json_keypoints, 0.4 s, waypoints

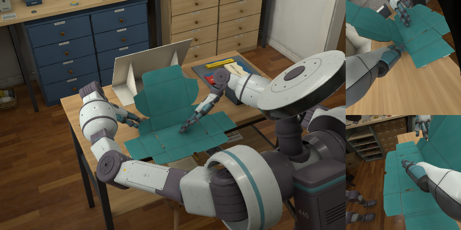R 694 -104 888, -60 6 -80, 39 89 -23, 37, tips 73 128 92, 37 177 120, 11 192 123. L 885 282 888, -1 17 -99, -6 98 17, 35, tips 73 -128 92, 38 -177 116, 6 -190 126. Base. Camera -510 655 2101, 71 -34 -62, -45 -89 -2
{"right": {"points": [766.7, -111.0, 983.5, 683.4, -129.4, 894.5, 705.5, -78.9, 881.4], "thumb": [72.6, 127.7, 91.6], "index": [37.4, 177.4, 119.8], "middle": [11.3, 192.0, 122.9]}, "left": {"points": [885.6, 261.4, 1006.4, 883.0, 308.8, 892.7, 886.4, 254.4, 883.4], "thumb": [72.6, -127.7, 91.7], "index": [37.6, -177.4, 116.4], "middle": [6.1, -189.5, 126.1]}, "base": [0.0, 0.0, 0.000]}

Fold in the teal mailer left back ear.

{"right": {"points": [769.2, -107.7, 971.5, 684.7, -124.0, 885.4, 700.9, -87.6, 872.8], "thumb": [73.9, 127.6, 91.4], "middle": [-9.9, 179.2, 134.6]}, "left": {"points": [853.9, 259.6, 1010.1, 851.3, 306.9, 896.4, 854.6, 252.5, 887.1], "thumb": [73.5, -127.6, 91.4], "index": [38.1, -178.4, 115.2], "middle": [6.4, -189.9, 125.7]}, "base": [0.1, -0.2, -0.001]}
